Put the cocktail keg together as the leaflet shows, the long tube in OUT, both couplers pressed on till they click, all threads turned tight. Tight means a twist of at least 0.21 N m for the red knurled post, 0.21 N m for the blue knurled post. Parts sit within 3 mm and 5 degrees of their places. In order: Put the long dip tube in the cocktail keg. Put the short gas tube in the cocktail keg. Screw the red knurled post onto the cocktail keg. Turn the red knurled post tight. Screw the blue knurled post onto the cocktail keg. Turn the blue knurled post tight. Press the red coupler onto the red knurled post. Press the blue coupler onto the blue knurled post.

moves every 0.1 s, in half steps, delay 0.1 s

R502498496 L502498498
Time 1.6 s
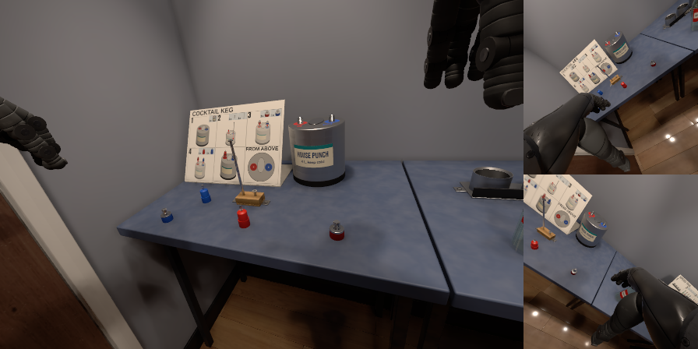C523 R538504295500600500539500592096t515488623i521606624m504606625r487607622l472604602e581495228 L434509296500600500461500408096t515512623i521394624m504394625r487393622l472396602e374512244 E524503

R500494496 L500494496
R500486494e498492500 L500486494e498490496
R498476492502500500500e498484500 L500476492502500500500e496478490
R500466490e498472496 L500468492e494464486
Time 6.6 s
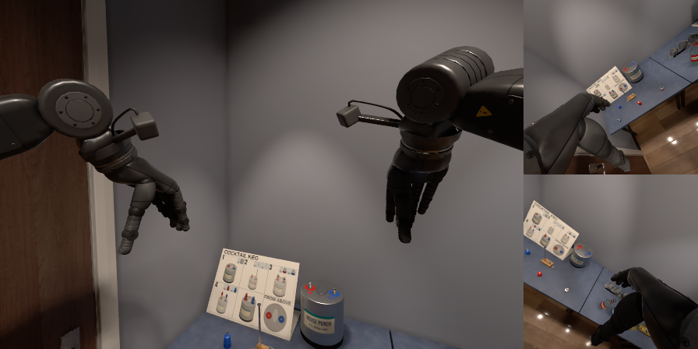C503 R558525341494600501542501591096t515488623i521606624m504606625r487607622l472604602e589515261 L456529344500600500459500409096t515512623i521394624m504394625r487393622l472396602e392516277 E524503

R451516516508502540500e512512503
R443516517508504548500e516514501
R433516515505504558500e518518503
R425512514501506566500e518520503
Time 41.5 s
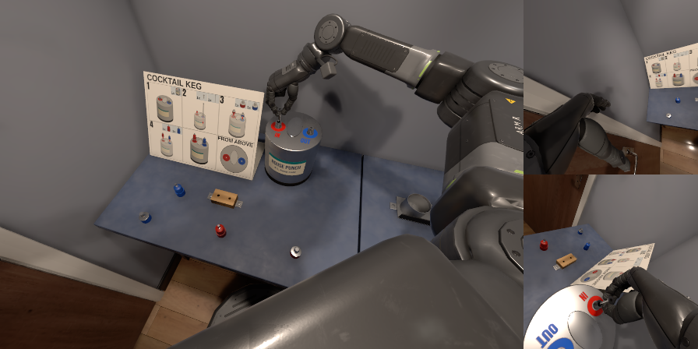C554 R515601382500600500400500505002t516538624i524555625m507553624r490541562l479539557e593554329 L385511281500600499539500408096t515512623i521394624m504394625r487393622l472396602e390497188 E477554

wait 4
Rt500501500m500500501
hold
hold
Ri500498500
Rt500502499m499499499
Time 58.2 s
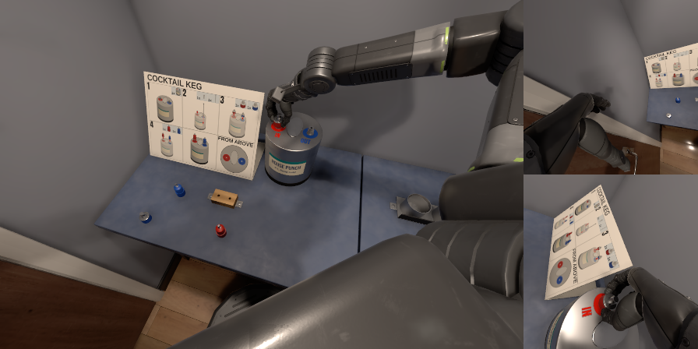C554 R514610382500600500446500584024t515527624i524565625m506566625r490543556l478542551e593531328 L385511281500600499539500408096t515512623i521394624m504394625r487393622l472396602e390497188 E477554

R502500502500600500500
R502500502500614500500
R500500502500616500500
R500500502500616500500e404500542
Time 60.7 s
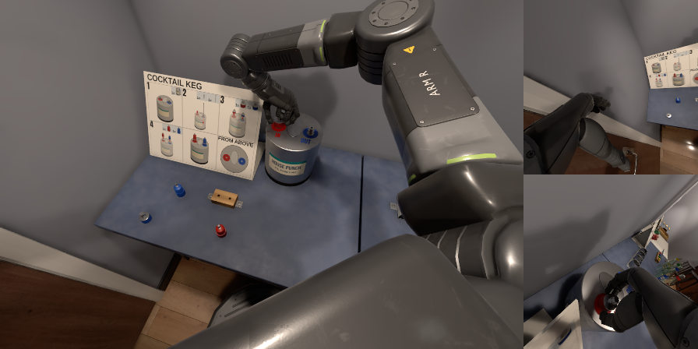C554 R515610382500600500600500509035t515521624i524571625m506572625r490542557l478541552e552536341 L385511281500600499539499408096t515512623i521394624m504394625r487393622l472396602e390497188 E477554

R502496498500380500500r500500503l500499503e581470480
R502498498500380500500i500501500r500500502e597492476
R502498498500382500500r500500502l501500502
R502500498500382502500r500500502l501500502
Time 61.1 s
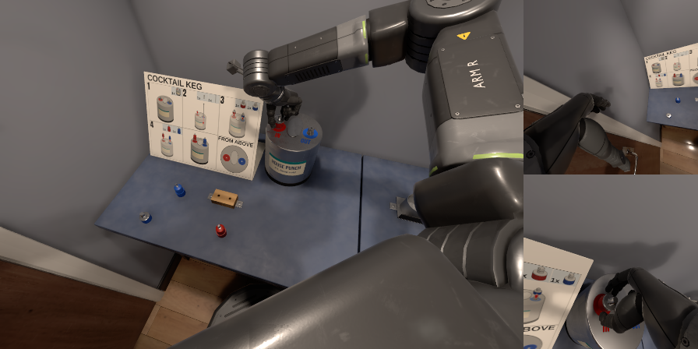C554 R515610382500600500558500582038t515520624i524573626m506573625r490541562l478539557e569531338 L385511281500600500539500408096t515512623i521394624m504394625r487393622l472396602e390497188 E477554

R502498500500384502500r500500502
R502498500500394502500l500500502
R502498502502408502500r500499501e557508467
R502500502500418502500r500499501
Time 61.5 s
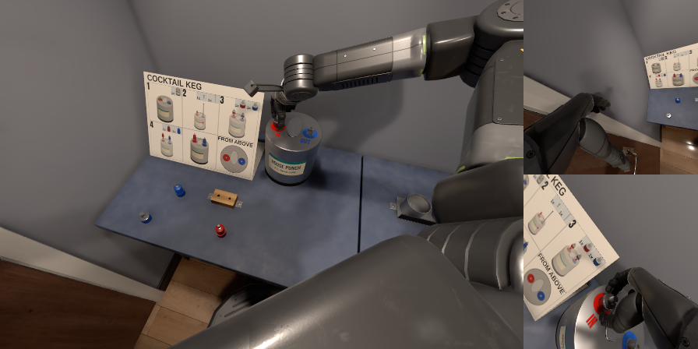C554 R514610382501600500479501598039t515520624i524573625m506573625r490541565l479539559e589534331 L384511281500600500539500408096t515512623i521394624m504394625r487393622l472396602e390497188 E477554

R502498502500428500500
R502498504500436502500
R502498504500438502500e512520495
R500498502500438502500e514542497
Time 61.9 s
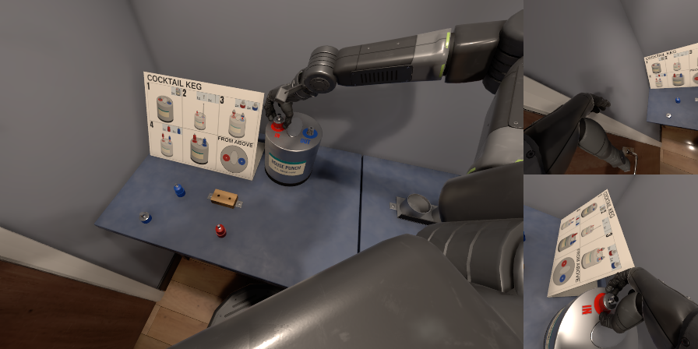C554 R514610382500600500432500573039t515520624i524573625m506573625r490540566l478539560e595534327 L384511281500600500539500408096t515512623i521394624m504394625r487393622l472396602e390497188 E477554

R500498502500436500500e506558504
R502500502500432500500e498564508 Le500502502
R502500500500430500500e486562511
R500498500500420500500e471562519
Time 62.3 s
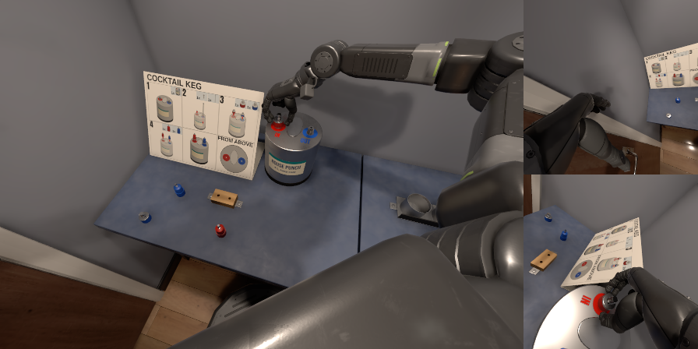C554 R514609382500600500406500535039t515520624i524573625m506573625r490540566l478539560e596544328 L385511281500600499539500408096t515512623i521394624m504394625r487393622l472396602e390497188 E477554

R500500500500402500500
R498500500500388500500
R498498500502382500500
R498498498500380500500e376498550
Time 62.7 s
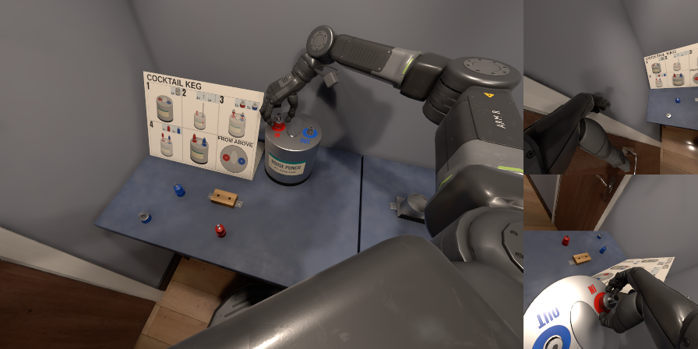C554 R515610382500600500405500469039t515520624i524573625m506573625r490540566l478539560e585555334 L384511281500600500539500408096t515512623i521394624m504394625r487393622l472396602e390497188 E477554

R498498498500378498500
R498494500502378498500
R500496500502380498500e375486516
R502496500502390498500e398476509
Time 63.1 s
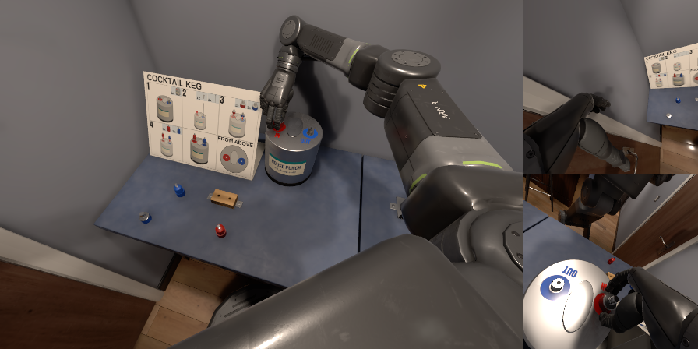C554 R515610382499600500462499408039t515520624i524573625m506573625r490540566l478539560e559555341 L385511281500600499539500408096t515512623i521394624m504394625r487393622l472396602e390497188 E477554

R502494500502408496500e424466503
R504494502502438496500
R504494502502470498500
hold
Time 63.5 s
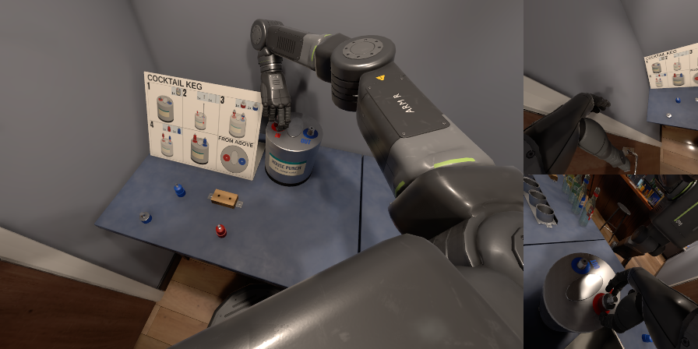C554 R515610382499600499525499403039t515520624i524573625m506573625r490540566l478539560e544550342 L385511281500600499539500408096t515512623i521394624m504394625r487393622l472396602e390497188 E477554

R504498500502498498500
hold
hold
Rt500505500i500496500m500495500
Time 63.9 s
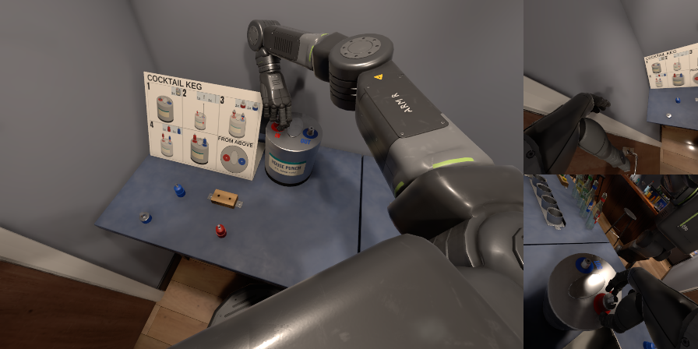C554 R515610382500600500529500404039t515520624i524573625m506573625r490540566l478539560e543550342 L384511281500600499539500408096t515512623i521394624m504394625r487393622l472396602e390497188 E477554

hold
Rt500505500i500496500m500495500
Rt500504500i500496500m500495500
Rt500504500i500496500m500495500
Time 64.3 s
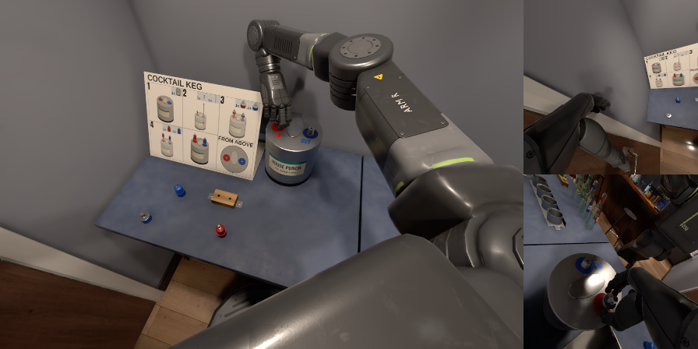C554 R515610382500600500529500404030t515524624i524569625m506569625r490540566l478539560e543550342 L384511281500600499539500408096t515512623i521394624m504394625r487393622l472396602e390497188 E477554

Rt500499500i500496500m501500500
Rt500501499i499500500m500499499
Rt501507498i499498499m500496498l500500499
Rt501514497i499496499m500493498r500500497l501500497
Rt501512498
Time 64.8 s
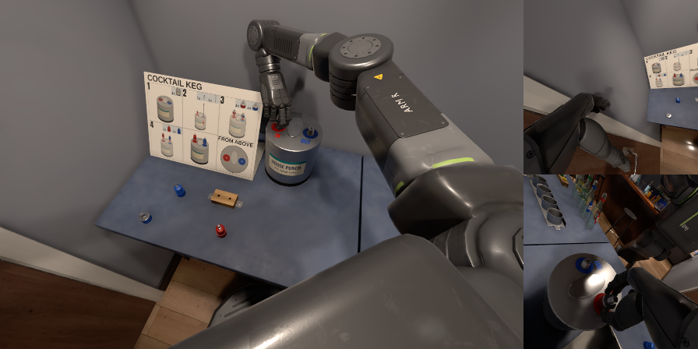C554 R515610382500600500529500404026t515526624i524567625m506567625r490540566l478539559e543550342 L384511281500600499539500408096t515512623i521394624m504394625r487393622l472396602e390497188 E477554

R502498500500516500500r500500497l501501497
R502498500500544500500i499495499r500500497l501500497
R502500500502574502500l500500498e544498502
R502500500502600502500r500500497l500500498
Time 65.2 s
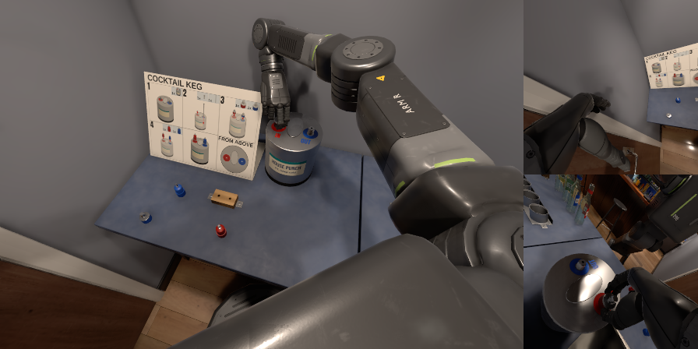C554 R515610382500600500509500400025t515527624i524566625m507567626r490540561l479540555e544551342 L384511281500600499539500408096t515512623i521394624m504394625r487393622l472396602e390497188 E477554

R502498500502614502500m499493497r500501497l500500498
R502500502500620502500t501512497i499494498m499492497l500501498e629494478
R502500502500622502500t501514496i499493498r500501498l500501498
R502498502502622502500t501514496m500492497r500501498
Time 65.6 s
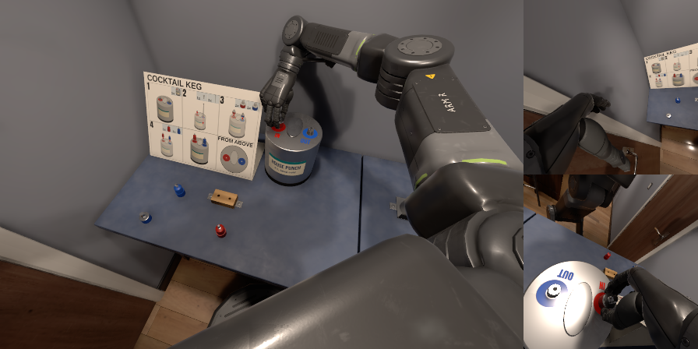C554 R514610382501600501434501425024t515528624i524567625m506566625r490541558l479540553e564549341 L384511281500600500539500408096t515512623i521394624m504394625r487393622l472396602e390497188 E477554

R502498502502618502500l500501499e618482451
R502498502502612504500r500501499l500501499
R502498502502602504500e572470457
R500498502502584502500
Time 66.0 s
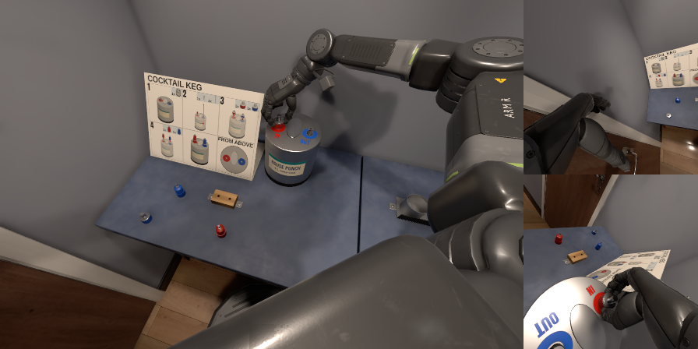C554 R515611383501600500400501498024t515528624i524567625m506566625r490542557l478542551e588547333 L384511281500600500539500408096t515512623i521394624m504394625r487393622l472396602e389498188 E477554

R500498502502570502500r499501499e525460479
R500498504502564500500
R502498504502562500500
R502498504502560500500
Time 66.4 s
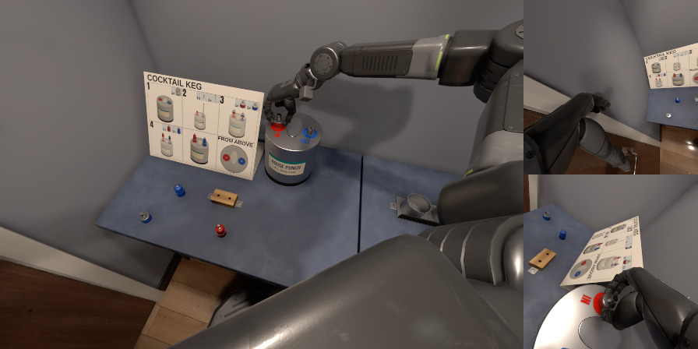C554 R515610383501600501412500547024t515527624i524566625m506565625r490543556l478542551e595538328 L385511281500600500539500408096t515512623i521394624m504394625r487393622l472396602e390497189 E477554

R502500502500558500500e502494498
R502500502500558500500e506522500
R502500502500564500500m500493498e500540506
R502498504500580500500t500510498i499495499m500495499e487534515
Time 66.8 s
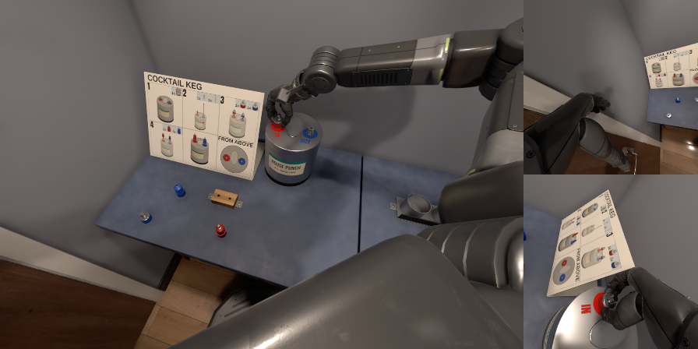C554 R515610382501600500439500579024t515527624i524566625m506565625r490543556l478542551e596537327 L384511281500600500539500408096t515512623i521394624m504394625r487393622l472396602e390497188 E477554

R504498504502596500500t500512497i499494499m500494498
R502500504502608500500t500514496i499493498m500493497
R502500502500616500500t501515496m500494498e420498546
R502500502500620500500
